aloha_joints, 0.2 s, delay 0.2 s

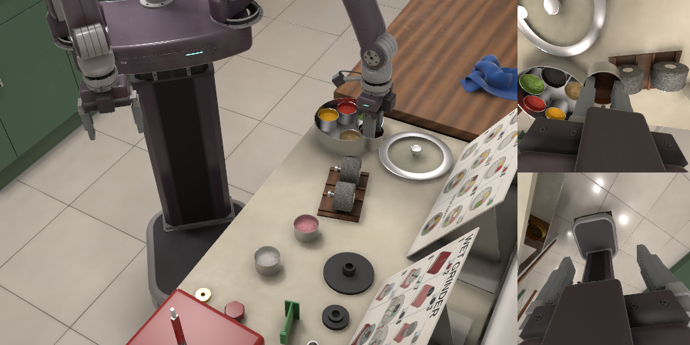R joints -14 21 6 136 0 18 14, 327 -123 256, 0 0 -100, 0 -100 0, 94. L joints 46 23 60 70 0 27 2, 325 466 136, 1 1 -100, 75 -67 0, 26. Torso joints 849. Camera 1374 62 1070, -72 8 -69, 17 98 -5
[0.808, 0.396, 1.047, 1.221, 0.001, 0.463, 0.034, 0.28, -0.238, 0.360, 0.105, 2.365, -0.001, 0.314, 0.239, 1.00, 0.849]

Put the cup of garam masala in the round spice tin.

[0.920, 0.147, 1.206, 1.514, -0.006, 0.270, -0.071, 0.30, -0.238, 0.361, 0.105, 2.365, 0.000, 0.313, 0.237, 1.00, 0.849]
